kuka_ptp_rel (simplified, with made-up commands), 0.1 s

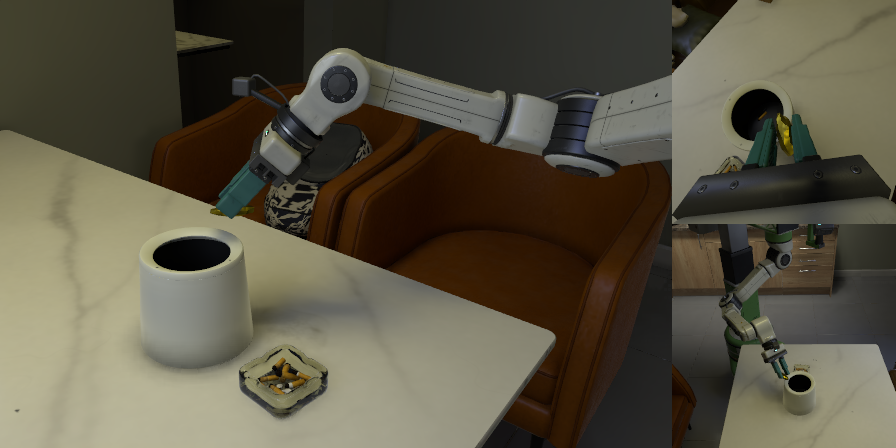R joints 98 64 -76 90 -111 62 -9, 784 -410 187, 65 -8 -76, -11 -99 1, 24. Torso joints 410. Camera 777 411 544, -15 -89 -43, -99 15 3

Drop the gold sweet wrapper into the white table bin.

PTP_REL {A1 -1.95, A2 -0.22, A3 -0.20, A4 0.25, A5 -2.44, A6 -0.44, A7 3.63}
GRIP(20.3)
